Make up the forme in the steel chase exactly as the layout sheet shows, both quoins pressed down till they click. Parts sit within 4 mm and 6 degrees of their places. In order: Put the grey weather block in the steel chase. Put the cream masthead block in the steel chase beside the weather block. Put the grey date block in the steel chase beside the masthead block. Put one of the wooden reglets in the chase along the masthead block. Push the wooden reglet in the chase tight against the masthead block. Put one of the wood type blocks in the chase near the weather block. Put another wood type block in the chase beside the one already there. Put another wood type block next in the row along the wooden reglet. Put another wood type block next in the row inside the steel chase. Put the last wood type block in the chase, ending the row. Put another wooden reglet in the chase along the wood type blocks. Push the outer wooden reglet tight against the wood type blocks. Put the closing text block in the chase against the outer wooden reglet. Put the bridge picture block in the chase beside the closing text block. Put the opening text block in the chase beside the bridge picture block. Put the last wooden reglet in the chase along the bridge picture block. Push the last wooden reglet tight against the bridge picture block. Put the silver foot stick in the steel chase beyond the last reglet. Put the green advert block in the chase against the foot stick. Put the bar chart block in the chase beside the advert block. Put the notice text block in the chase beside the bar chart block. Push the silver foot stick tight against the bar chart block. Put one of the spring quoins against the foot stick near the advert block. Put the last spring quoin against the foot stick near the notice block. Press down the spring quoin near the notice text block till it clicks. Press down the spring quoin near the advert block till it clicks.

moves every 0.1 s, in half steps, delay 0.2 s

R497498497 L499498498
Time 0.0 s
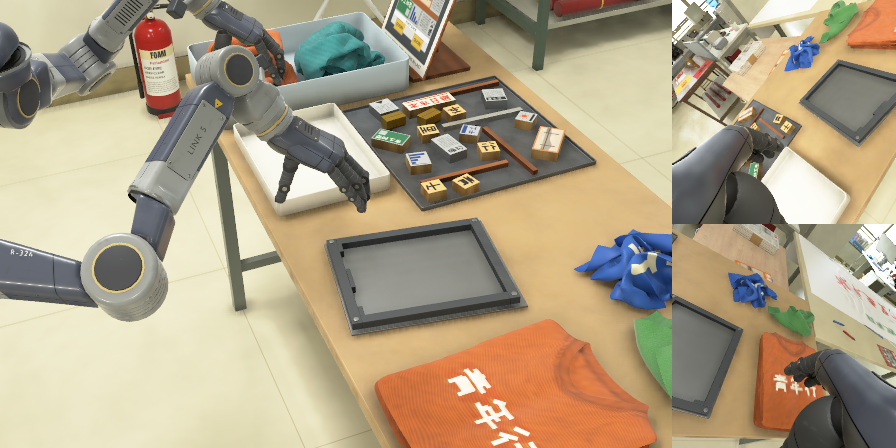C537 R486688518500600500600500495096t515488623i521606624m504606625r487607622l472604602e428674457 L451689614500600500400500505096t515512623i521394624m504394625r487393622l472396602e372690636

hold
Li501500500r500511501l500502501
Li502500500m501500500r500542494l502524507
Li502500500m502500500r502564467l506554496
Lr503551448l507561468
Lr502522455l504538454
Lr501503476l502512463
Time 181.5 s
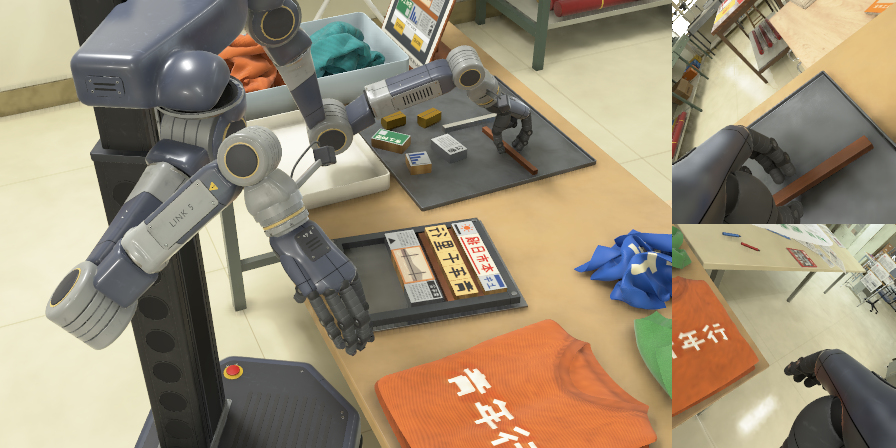C537 R490700466500600500572500431096t515488623i521606624m504606625r487607622l472604602e411697471 L582761664500600500409500458025t515473624i524433625m506433625r490460566l479460560e485737649

hold
Lt500496500i500504500m500505500
hold
Lt500496500i500504500m500505500
Lt500496500i500504500m500505500
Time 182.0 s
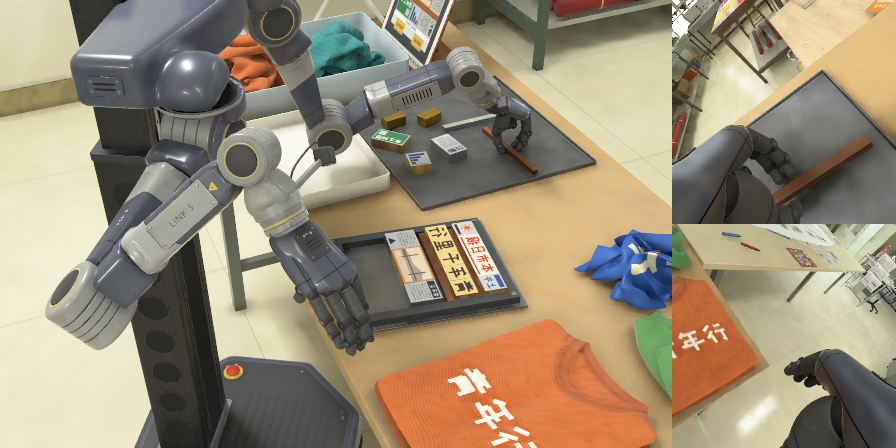C537 R490700466500600500572500431096t515488623i521606624m504606625r487607622l472604602e411697471 L582762664500600500409500458020t515471624i524436625m506436625r490460566l479460560e485737649

Lt500496500i500504500m500505500
Lt500495500i500505500m500505500
Lt500495500i500505500m500505500
Lt500494500i500505500m500505500
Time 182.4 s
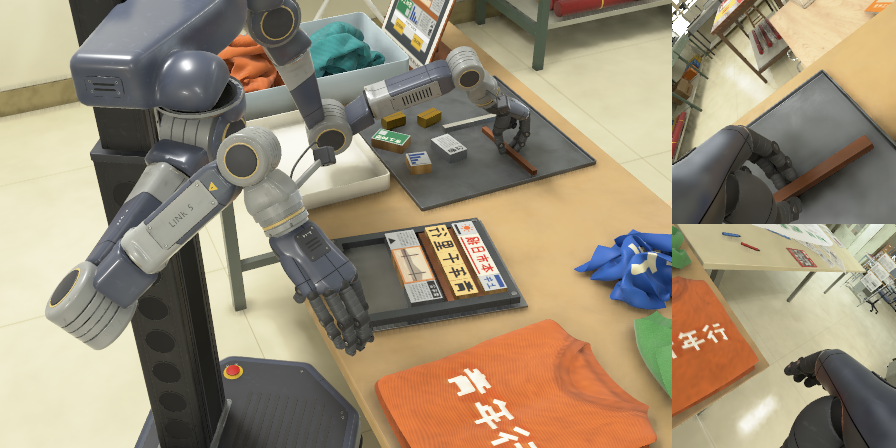C537 R490700466500600500572500431096t515488623i521606624m504606625r487607622l472604602e411697471 L582761664500600500409500458012t515468625i524441625m506442626r490460566l479460560e485737649

Lt500499499i500505500m500500499
Lt500495499i500501500m500502499
Lt501491497i499502499m500504498r500500499l500500499
Lt501486496i499503498m500506498r500500497l500500497
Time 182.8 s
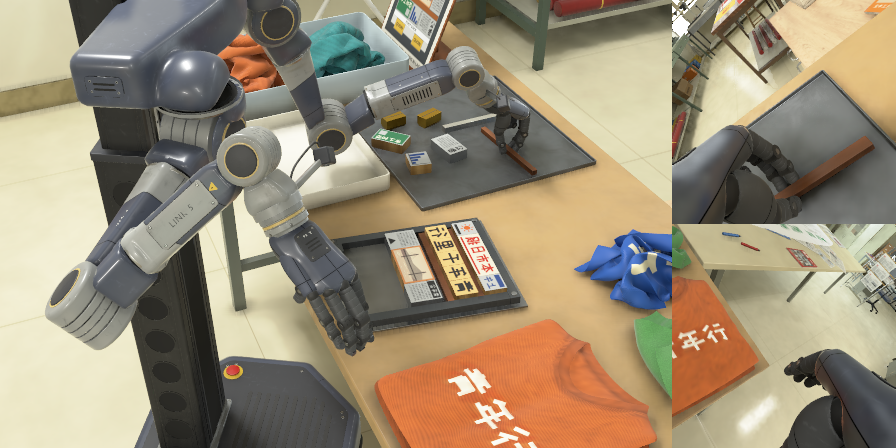C537 R490700466500600500572500431096t515488623i521606624m504606625r487607622l472604602e411697471 L582761664500600500409500458010t515468625i524444626m506443625r490460566l479460560e485737649

Lt501485495i498505497m500506497
Lt501486496m499507497r500500497
Lt501487496i499506498r500500497l501500498
Ll501499498
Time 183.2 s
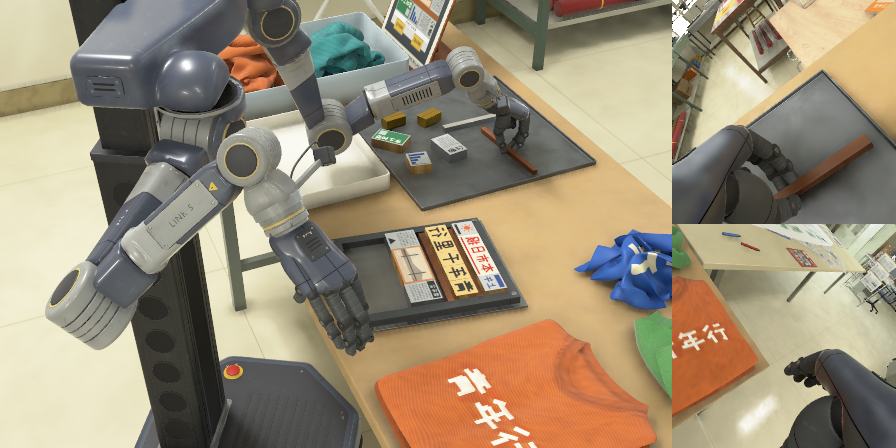C537 R490700466500600500572500431096t515488623i521606624m504606625r487607622l472604602e411697471 L582761664500600500409500458008t515466624i523443625m507444625r490460563l479460557e485737649

Lr500500497l501499498
L500494502r500500497l500500498
L500478502
L497450497r500499497l500500498
